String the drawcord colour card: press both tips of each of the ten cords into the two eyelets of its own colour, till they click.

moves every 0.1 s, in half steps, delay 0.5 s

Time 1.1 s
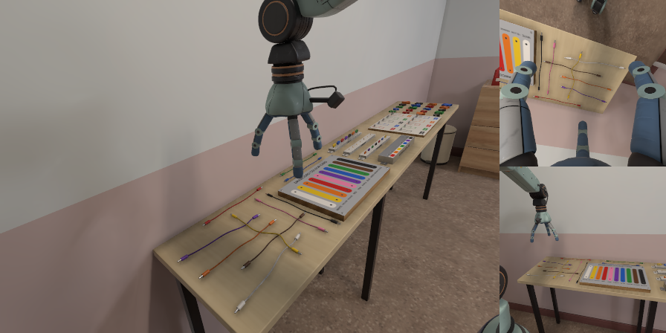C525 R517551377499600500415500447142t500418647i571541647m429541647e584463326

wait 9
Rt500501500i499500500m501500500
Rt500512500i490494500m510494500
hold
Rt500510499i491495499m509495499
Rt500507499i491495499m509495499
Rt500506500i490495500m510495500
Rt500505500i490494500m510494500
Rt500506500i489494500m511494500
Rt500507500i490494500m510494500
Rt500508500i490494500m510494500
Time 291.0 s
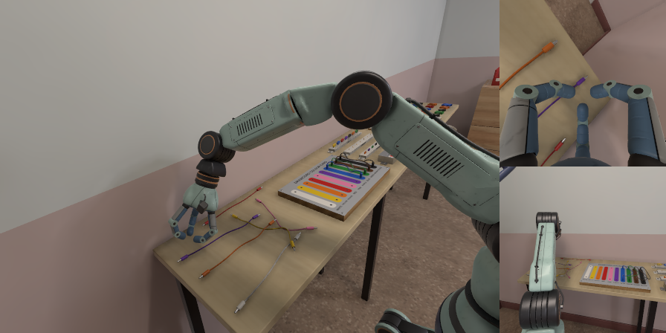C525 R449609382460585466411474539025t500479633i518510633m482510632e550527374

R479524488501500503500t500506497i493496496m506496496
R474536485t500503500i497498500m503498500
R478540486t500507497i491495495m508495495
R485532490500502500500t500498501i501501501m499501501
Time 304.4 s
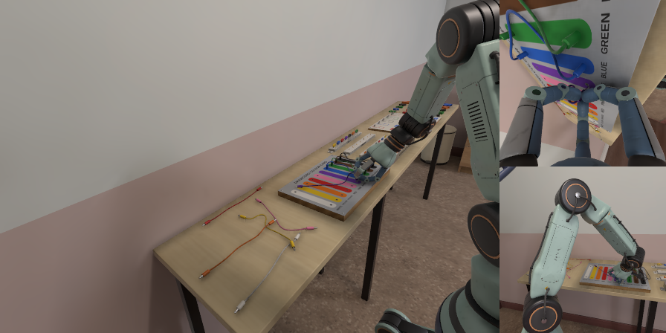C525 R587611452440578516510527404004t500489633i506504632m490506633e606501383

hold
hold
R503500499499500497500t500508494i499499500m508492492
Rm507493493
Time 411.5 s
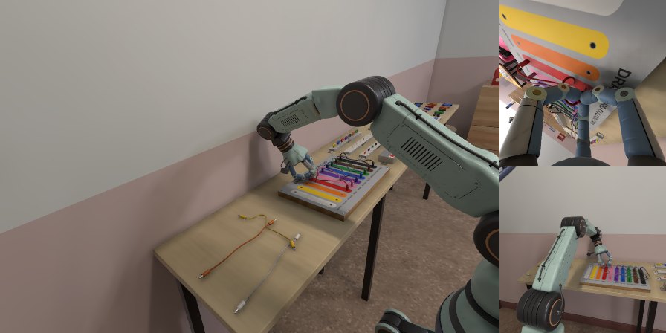C525 R549613463556583497466526591002t500489633i504503629m490507634e565533401

R499502497501500506500t500507495m508493493
hold
R499502502501498503500t500508495i496497498m509492493
Rt500508494i496497497m510492492
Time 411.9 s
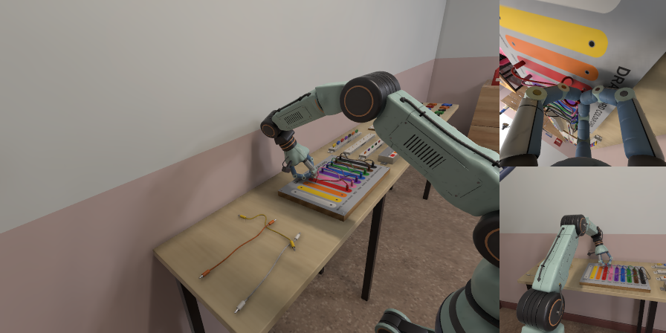C525 R549613464550586498465523591002t500489634i504502630m491508634e567530400

R500502500499500502500t500509494i495497497
Ri495497496
hold
hold
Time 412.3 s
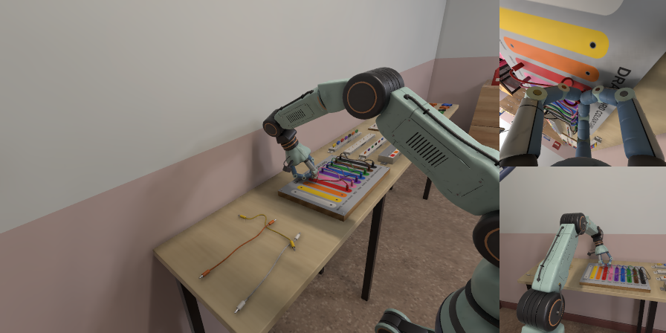C525 R549614463548588499464521591002t500489634i504503630m491508634e568528399

Rt500507494i497498497m509492492
Rt500501497i503501500m503496496
Rt500495498i510505502m496500498
Rt500493499i512507503m494501499
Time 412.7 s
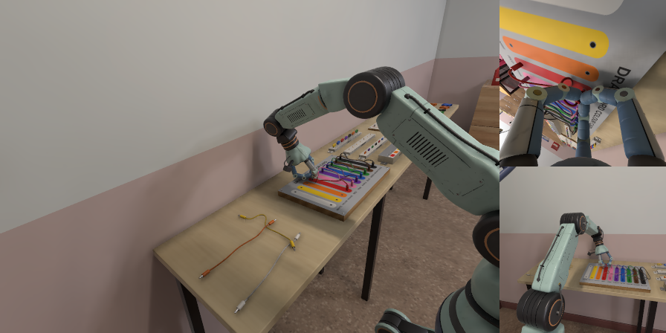C525 R549614463547588499463521591002t500489634i504503630m491508634e568528399

Rt500493500m493502500
Ri508504503m496502501
Rt500499500i507504503
Ri507504503
R500502500503510507500i507504504
R502500501507528519500i507504504
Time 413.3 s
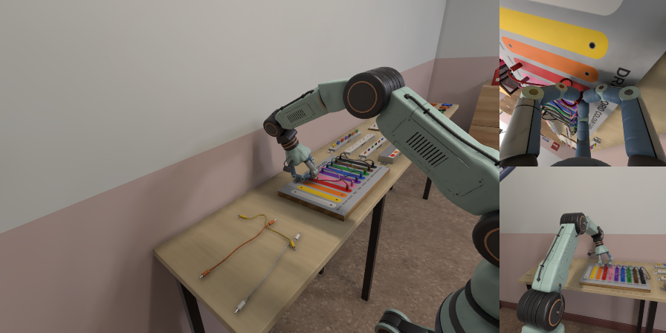C525 R549614463547588498463521591013t500484632i511506630m487508632e569528399

R506498502511540527500
R509496501512546529500i504502502
R507494500512546532500i499499499
R506494499512544532500i497498498
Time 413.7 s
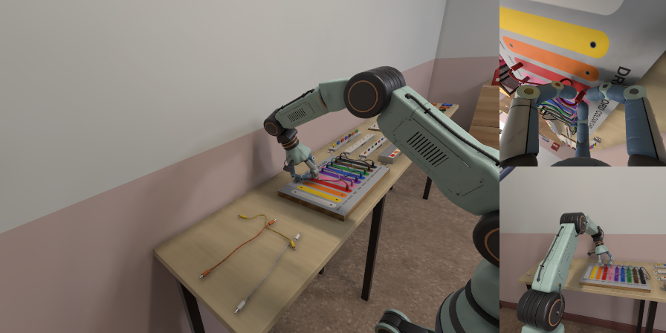C525 R549613463547588499463521591019t500481632i513508631m484509633e569528399

R506494499513546530500i496498498
R506494499512546529500
R506494499508534524500
hold
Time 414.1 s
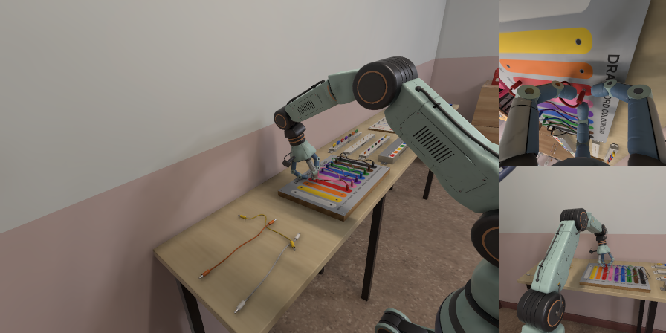C525 R549613463527596495490508599024t500482632i520511635m484509633e577521397

R500500500
R499500502500500500500
R500500500
R500500500t500504501i496498500m504497500
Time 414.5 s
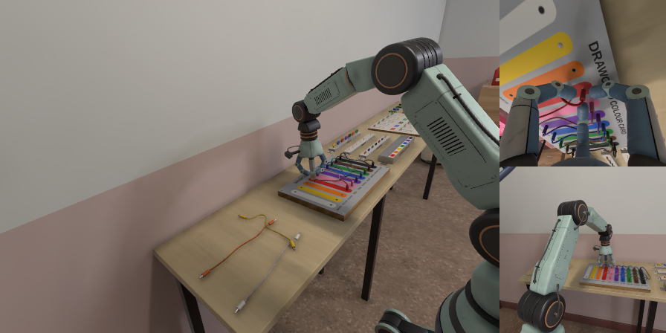C525 R550612463506600498519501598021t500482632i517509633m484509633e582514393

R496500502
Rt500504500i496498500m505497500
Rt500505500i496497500m505497500
Ri496497500m505498500
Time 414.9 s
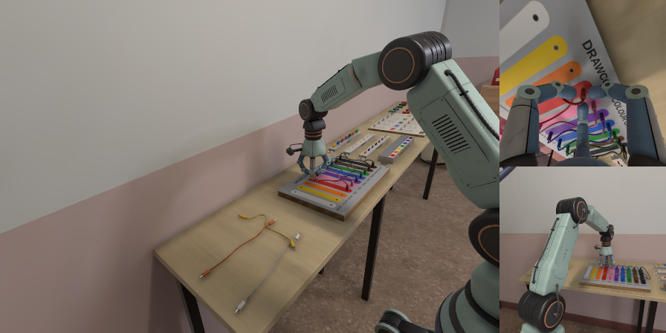C525 R550612463500600500526500597021t500482632i516509633m484509633e584513392

Rt500505500i495497500m505497500
R499502502t500499500i495498500m500500499
R499506502t500504498i495498497m505497496
R500508500t500512492i486492488m515491487
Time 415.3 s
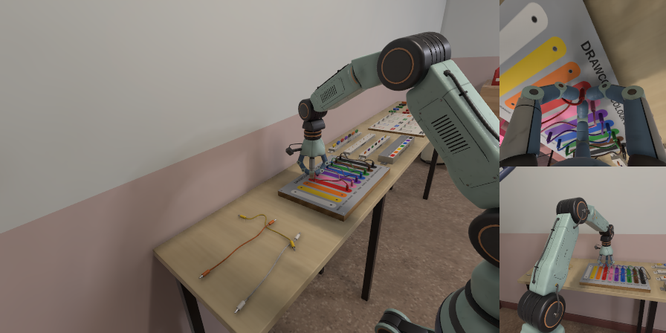C525 R550612464500600500526500597010t500487633i512507633m489506633e584513392

R500510500t500518486i479488478m523487478
R500512500t500519484i477487476m525485475
R500514500
R500516500
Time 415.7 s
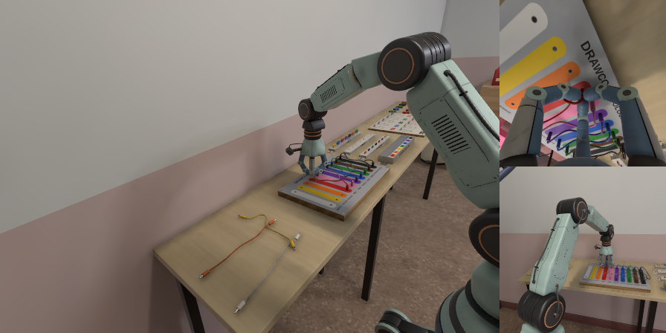C525 R549612464500600500526500597005t500488633i508504633m490505633e584513393

R500518500
R500518500
R500516500
R500516500
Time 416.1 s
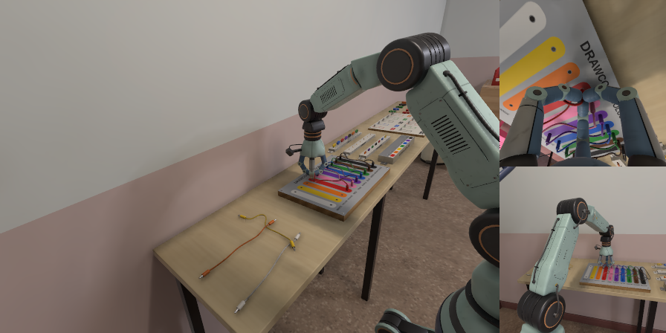C525 R550613464500600500526500597003t500490632i508505632m491506632e583513393

hold
hold
R500510500t500516487i480488480m522486479
R500504500t500506494i491494490m511493490
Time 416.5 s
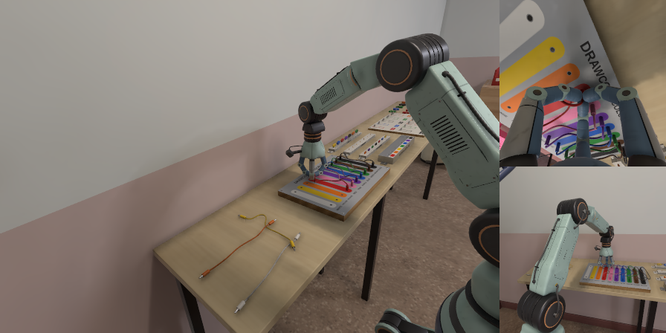C525 R550614464500600500526500597003t500490632i508505632m491506632e583514393

R500500500t500494499i505503498m497501498
R500496500t500490501i510506501m491505501
R500492500t500489502i511507502m489506501
R500488500t500493501
R498478499t500498500i503502501m497501500
R496464495500498500500
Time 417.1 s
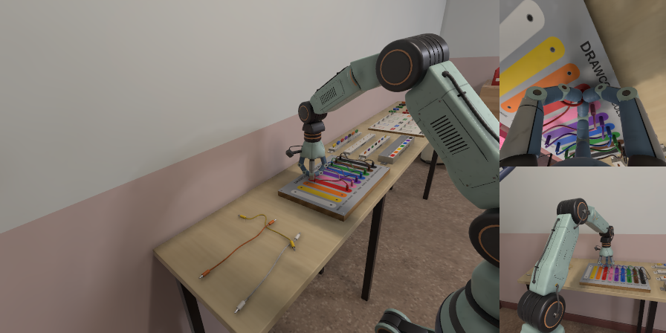C525 R550614464500600500526500597004t500489632i508504631m491505632e583514393

R485452483499494502500t500501500
R470446466498488503500m501500500
R448462441494478506500
R430482420492470509500
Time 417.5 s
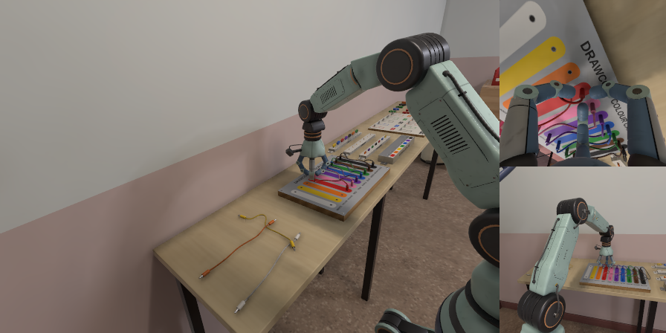C525 R550612464500600500526500597026t500479633i518510632m482510632e584513393

R424496412491464511500
R423498410492460512500
R419500408492456516500
R421502409491456518500
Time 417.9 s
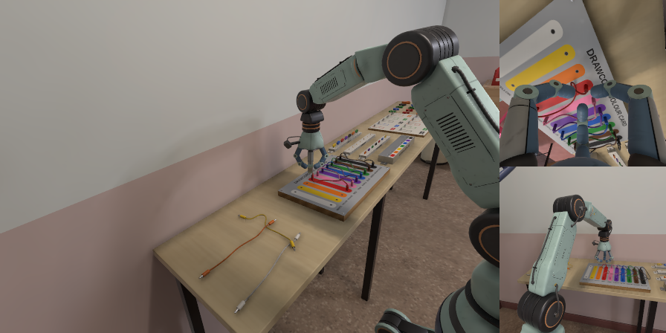C525 R546603460499600499521501598026t500479633i518511633m482510632e584510388

R423500410492454519500
R422500408494452520500
R421500409495452523500
R421502409495452523500
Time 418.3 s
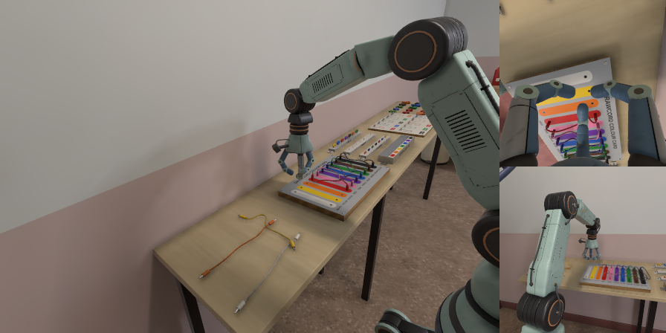C525 R527600439492599492490507599026t500479633i518511633m482510632e582506379

R421502409496454524500
R421502409498454525500
R421502409498456525500
R421502409500458526500
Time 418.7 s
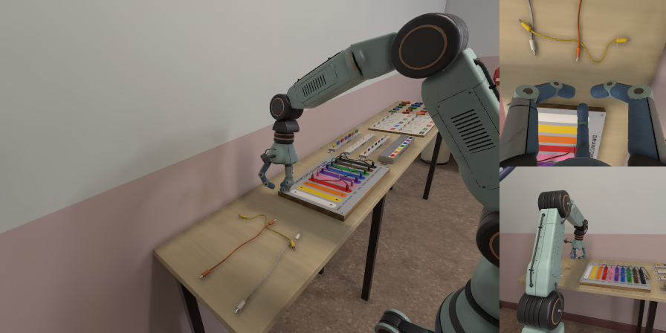C525 R512600421484597484460508591026t500479633i518511633m482510632e580505376

R423500410500460526500
R423502413501464524500
R428508421503470521500
R438516430502476518500
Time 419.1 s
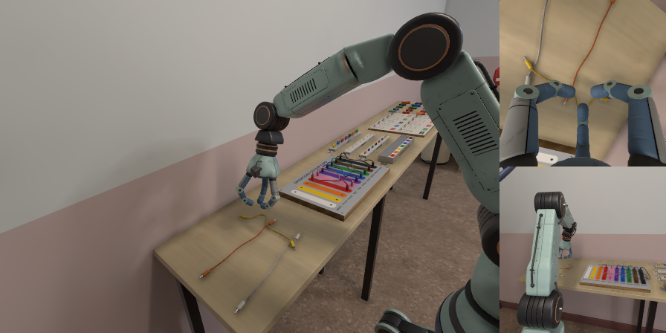C525 R494600401475594475429500571026t500479633i518511633m482510632e576506373

R455530449500482514500
R472542470499486512500
R486540486500492507500
R496530495499496504500
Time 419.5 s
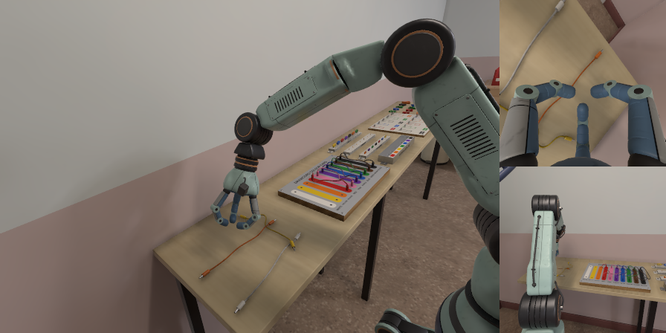C525 R477600381468589467413485546026t500479633i518511633m482510632e570509370

R500516500
hold
hold
hold
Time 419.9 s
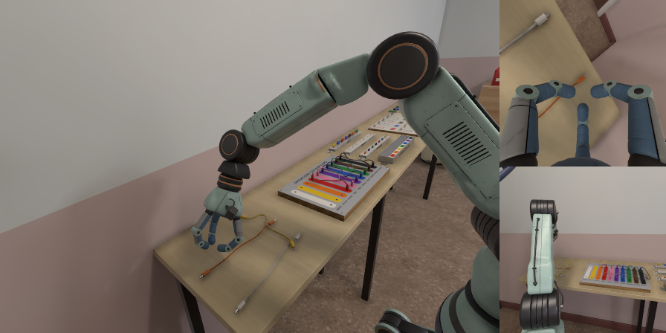C525 R466606369464585463409475533026t500479633i518511633m482510632e563513368

R490512493t500502499i497498498m503498499
R481524485t500509495i488493492m512493493
R476534482502502501500t500504498i495497497m505497497
R478540483t500510494i487492491m512493491
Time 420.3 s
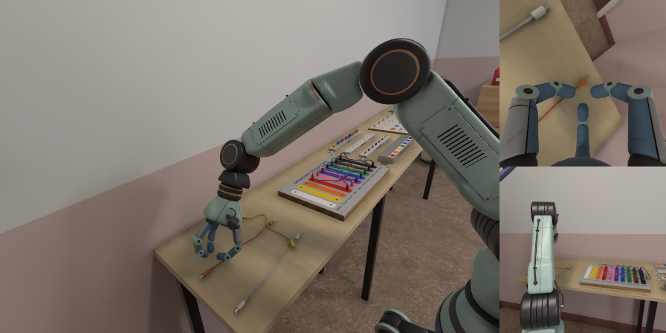C525 R466610368463585462409474531026t500479633i518511633m482510632e561514369

R485534490t500497503i504502504m495503504
R495526497i506503505
R500512500
R500504500
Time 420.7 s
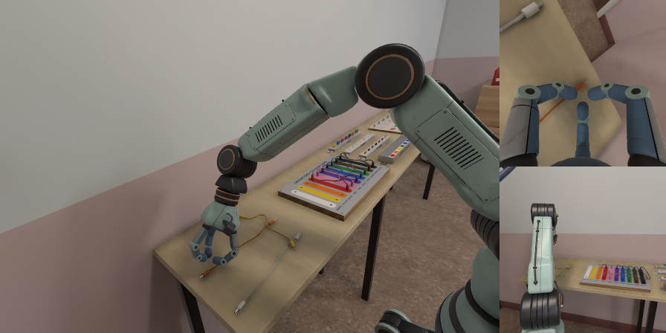C525 R463614366463585462409474531012t500485630i512507629m488507629e559516369

hold
Rm499500502
Rt500505500i496498500m503498501
Rt500505501
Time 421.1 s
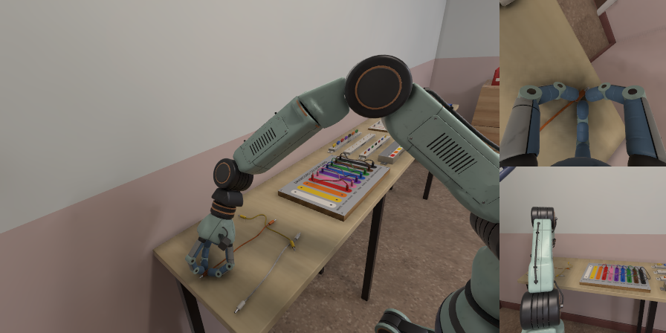C525 R460620365462585463409473531015t500484632i513507631m487508631e555520369

R500504500m504497500
Rt500504500i496498500m504497500
Rt500505500i496498501m504497500
R498502499t500500499m500499500
Rt500499499i498499500
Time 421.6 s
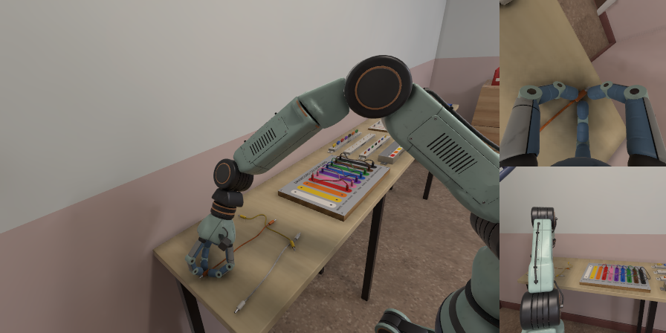C525 R460620365462585463409473532015t500485632i514508632m487508633e555520369

Rt500503498i498499498m504497497
Rt500506497i497498497m506496496
hold
Rm506494495
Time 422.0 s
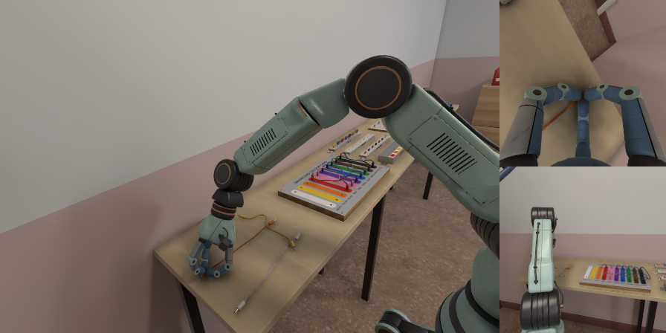C525 R460620365462585463409473532006t500489634i509505633m490507634e555520369

hold
Ri500500501m504494495
Rt500503498i501501502m503494496
hold
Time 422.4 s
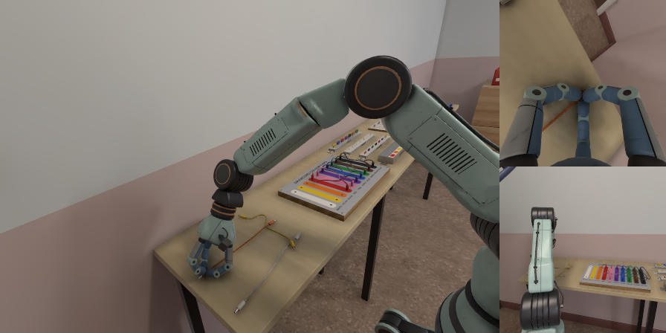C525 R460621365462585463409473532005t500489633i507504631m490508633e554520369

hold
R500494500t500506496i499500500m506492494
R503484499t500507495i497498499m508492493
R501474498t500506496i498499500m507493494
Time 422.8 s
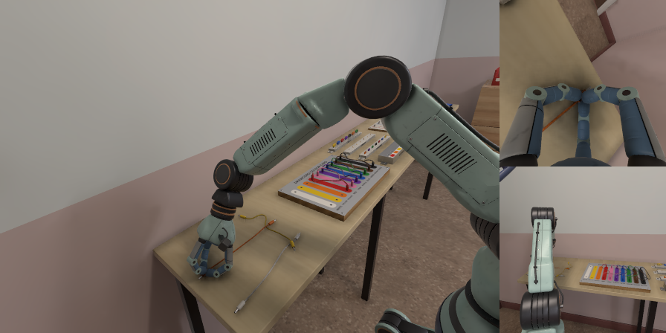C525 R460621365462585463409473532004t500489633i506503630m491507633e554520369

R500470500i499500501
R499464502i500500501
R501458503501500498500
R512462510505500496500
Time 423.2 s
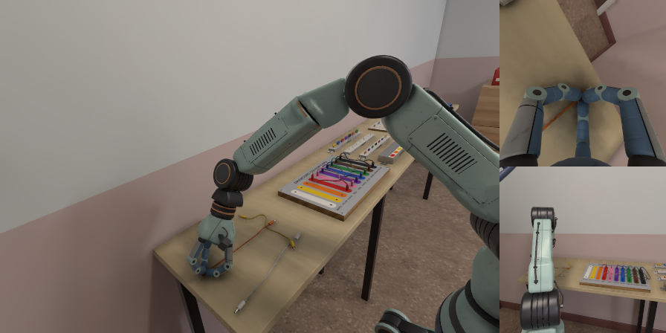C525 R460619365462585463409473532004t500489633i506504630m490506633e555519369

R523464523509500494500
R538456537511500495500
R548444546512502493500t500506495i501500502m507492493
R559434556512502493500
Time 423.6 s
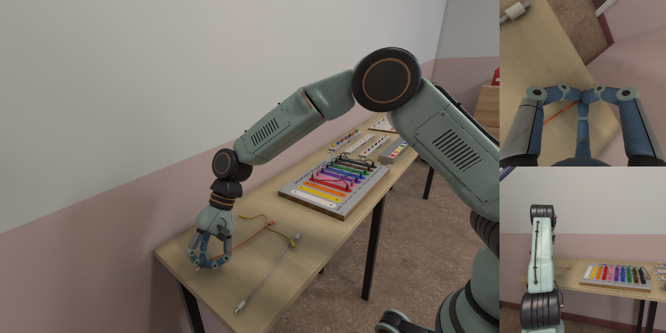C525 R461611365462585463409473532003t500489633i506504630m490506633e558516368

R563430564512500493500t500507495m508492492
R570434568512500493500t500508494i499500501m509491491
R574438570510500492500i499499500
R576444574510502492500
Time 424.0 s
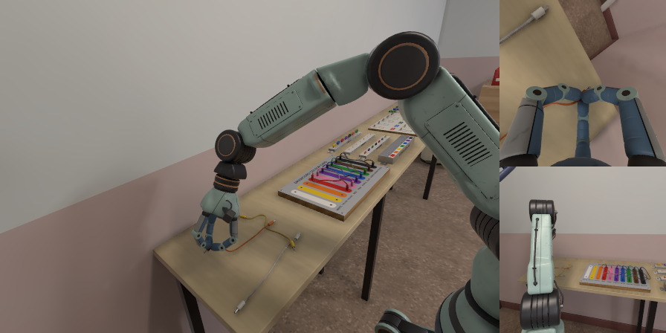C525 R467603371465588469408474530003t500489633i506504630m490506633e563512367

R576450577509502494500i499499501
R576452577509500494500m509490490
R576450574509500494500
R563438561509500494500
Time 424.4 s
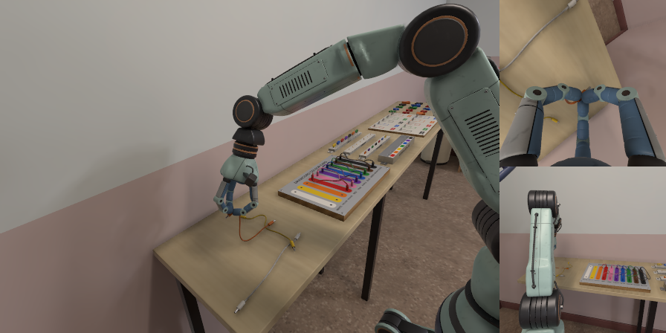C525 R482589385469592477407476529003t500489633i506504630m490506633e575504367

R547426545509502494500t500509493i500500501
R527426528504516493500
R511432512498530492500
R502442504497544491500t500508494i501500502m508491491
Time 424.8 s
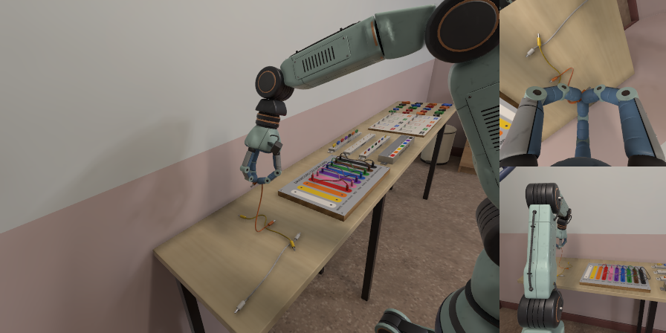C525 R499577401473595483407478528003t500489633i506504630m490506633e586499366

R497450498494554491500t500507495m508492493
R495452497491562492500
R495458497490566493500t500507494m508491492
R494470494487572494500t500508493i500500501m509491490
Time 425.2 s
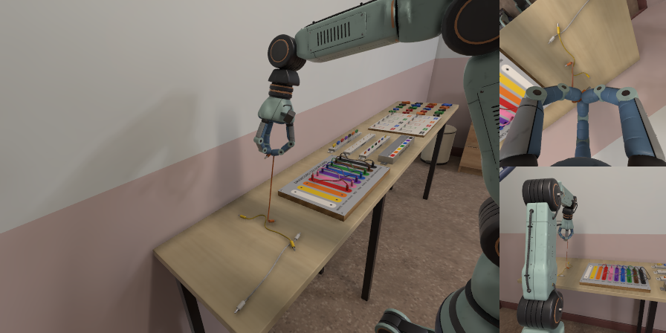C525 R508560410476596489409482538003t500489633i506504630m490506633e592497363

R494484491486576496500
R493494493486582496500
R494498494485586497500t499509493
R494510494484588499500
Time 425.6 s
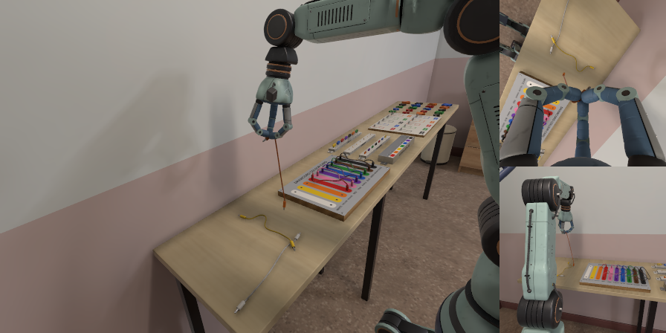C525 R507550410478597494435490575003t500489633i506504631m490506633e591497363

R494522494481592500500
R494530494480594501500
R496536495480594501500
R501536496479596503500
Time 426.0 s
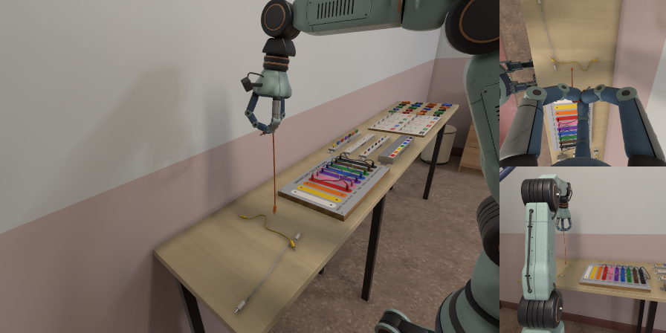C525 R506548408478597496481500598003t500489633i506504630m490506633e591497363

R501538498478594505500m510490490
R504548501478594505500
R514560504477594506500
R546556518477592509500
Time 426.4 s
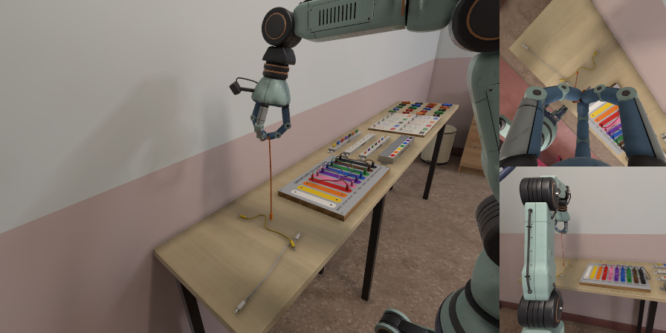C525 R505553407476597498548514587003t500489633i506504630m490506633e593496361

R577544532476590511500
R596536540473586511500
R601536540473584511500
R599538539475578512500
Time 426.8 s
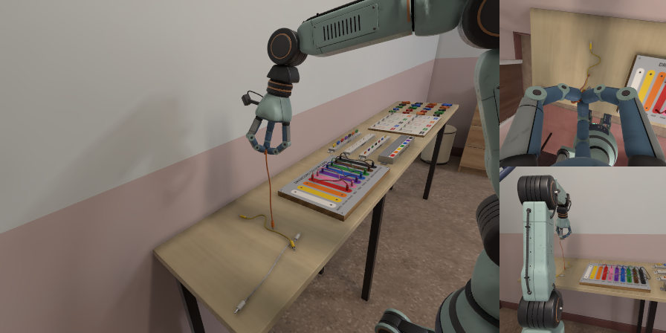C525 R505563407472596500591527531003t500489633i506504630m490506633e595495360

R598542541475574512500
R594550538475568512500
R588560537476562515500
R583572534477556516500
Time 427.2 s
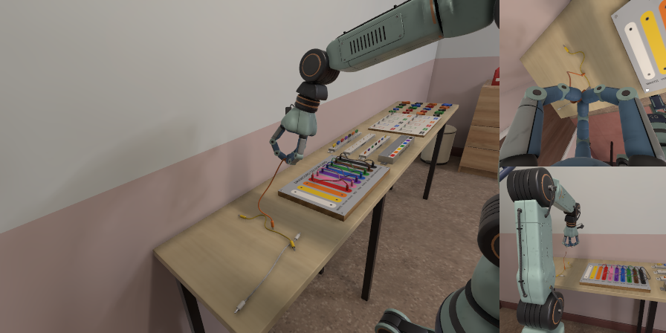C525 R522572414464593502586534463003t500489633i506504630m490506633e603493354

R577576532480550516500
R571576527483538515500
R559568523488526514500
R547558519496514514500t499508494i501500502m508491491
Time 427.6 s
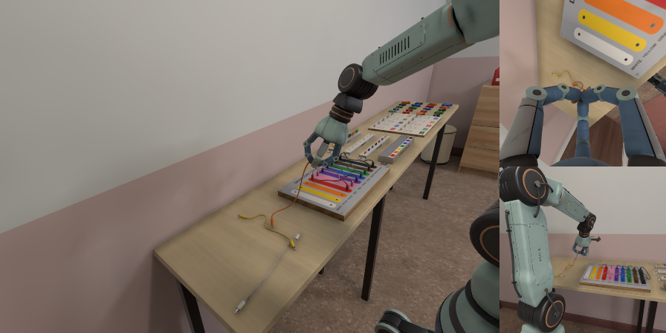C525 R543582423456590506549529418003t500489633i506504630m490506633e606492348

R538546515501504513500t500506495m507492493
R529538510504500512500
R520526506504500512500
hold
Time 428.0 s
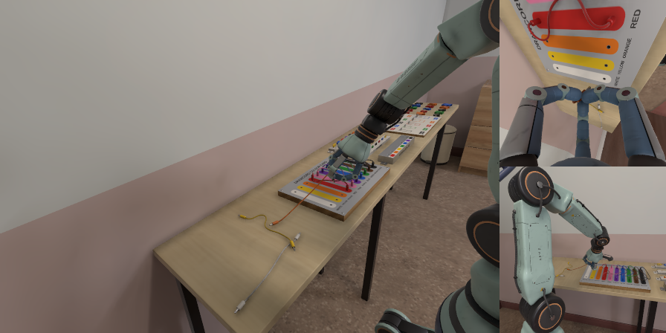C525 R559598429447584509516520403003t500489633i506504630m490506633e602493353

R502502501
hold
hold
hold
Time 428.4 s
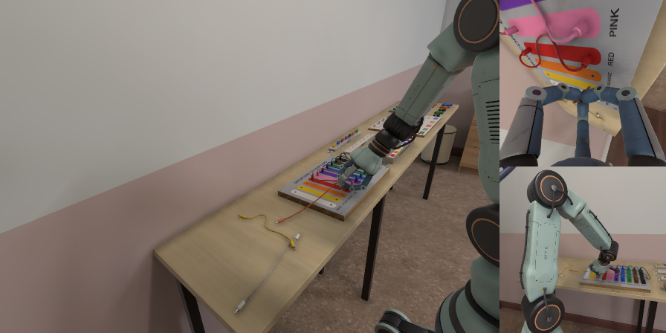C525 R567608433439579511510522403003t500489633i506503630m490506633e601495364

R500500500
hold
hold
hold
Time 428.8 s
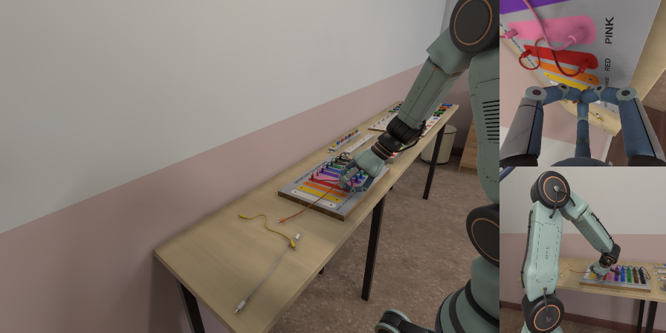C525 R567609433438577512509523403003t500489633i506503630m490506633e601496367

hold
hold
hold
hold
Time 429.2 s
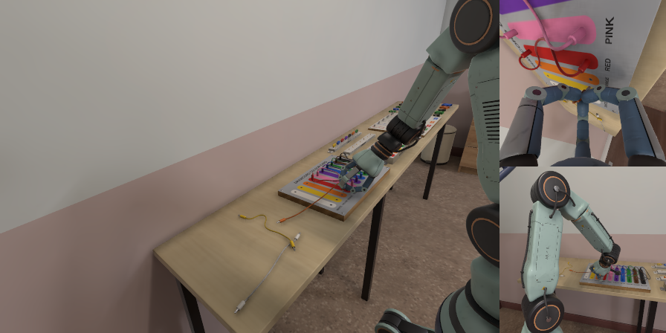C525 R567609433438577512509523403003t500489633i506503630m490506633e601496367

hold
hold
hold
hold
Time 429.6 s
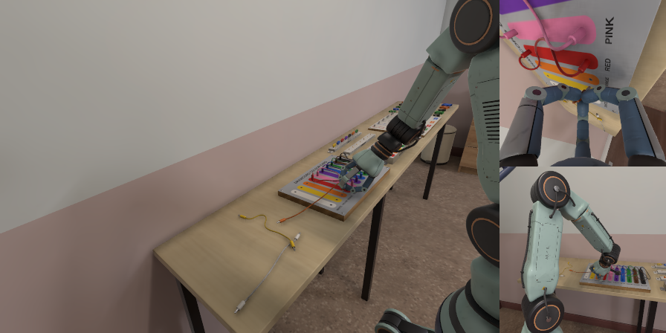C525 R567609433438577512509523403003t500489633i506503630m490506633e601496367

hold
hold
R498510499505498496500
R497518498508498491500
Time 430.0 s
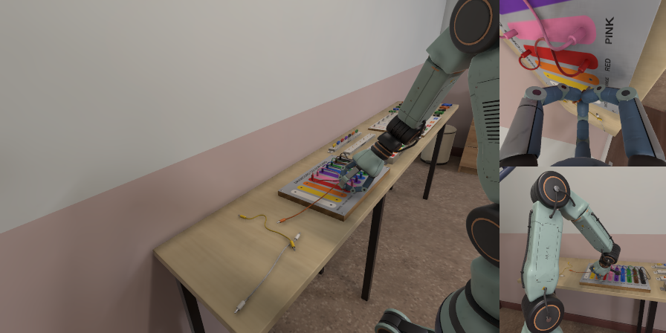C525 R567609433438577512509523403003t500489633i506503630m490506633e601496367

R498516499
R501512498502500497500
hold
hold
